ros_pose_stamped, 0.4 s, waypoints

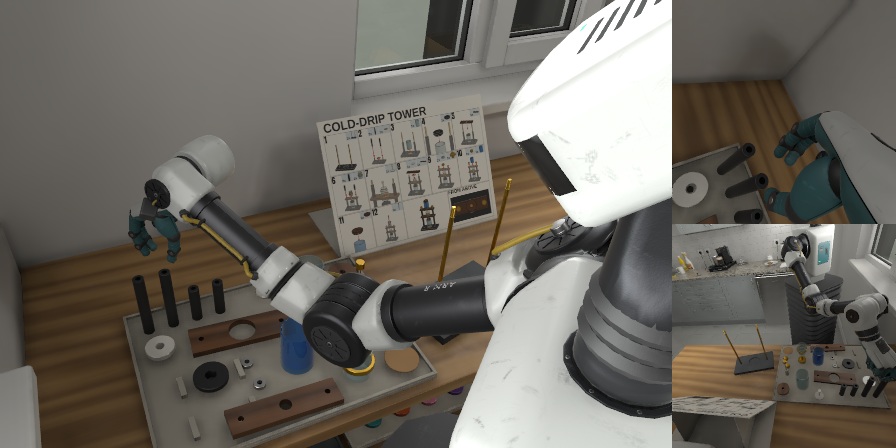R 657 -279 186, 0 0 -100, 100 0 0, 33, tips 15 23 124, 24 71 125, 6 71 125, -10 41 66, -21 39 60. Base. Camera 55 275 825, 35 -72 -60, -89 -46 4
pose: {position: {x: 0.6571, y: -0.2791, z: 0.1861}, orientation: {x: -0.707, y: -0.707, z: -0.002, w: 0.000}}
gripper: {position: 0.0331}
thumb: {thumb_x: 0.0150, thumb_y: 0.0228, thumb_z: 0.1243}
index: {index_x: 0.0236, index_y: 0.0711, index_z: 0.1254}
middle: {middle_x: 0.0060, middle_y: 0.0707, middle_z: 0.1251}
ring: {ring_x: -0.0097, ring_y: 0.0406, ring_z: 0.0661}
little: {little_x: -0.0210, little_y: 0.0389, little_z: 0.0597}
base: {forward: 0.0000, left: 0.0000, turn_left: 0.000}

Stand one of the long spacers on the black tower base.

pose: {position: {x: 0.6570, y: -0.2788, z: 0.1645}, orientation: {x: -0.707, y: -0.707, z: -0.003, w: -0.001}}
gripper: {position: 0.0344}
thumb: {thumb_x: 0.0151, thumb_y: 0.0218, thumb_z: 0.1243}
index: {index_x: 0.0236, index_y: 0.0716, index_z: 0.1254}
middle: {middle_x: 0.0060, middle_y: 0.0704, middle_z: 0.1254}
ring: {ring_x: -0.0097, ring_y: 0.0408, ring_z: 0.0662}
little: {little_x: -0.0205, little_y: 0.0389, little_z: 0.0599}
